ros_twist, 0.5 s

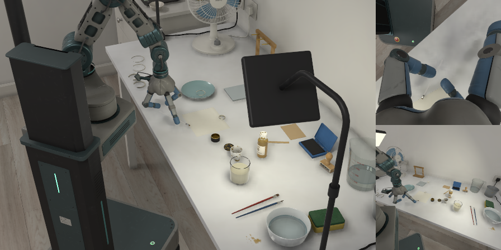R 320 -124 21, 0 0 -100, 79 -61 0, 20, tips 0 -19 127, 124 0 138, 0 20 127, -124 0 138. Camera -1228 -946 1213, 73 34 -59, 40 -91 -2

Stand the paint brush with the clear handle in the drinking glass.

twist: {linear: {x: -0.002, y: -0.001, z: -0.022}, angular: {x: 0.00, y: 0.00, z: -0.08}}
gripper: {position: 0.020}
thumb: {thumb_x: 0.000, thumb_y: 0.000, thumb_z: 0.000}
index: {index_x: 0.000, index_y: 0.000, index_z: 0.000}
middle: {middle_x: 0.000, middle_y: 0.000, middle_z: 0.000}
ring: {ring_x: 0.000, ring_y: 0.000, ring_z: 0.000}
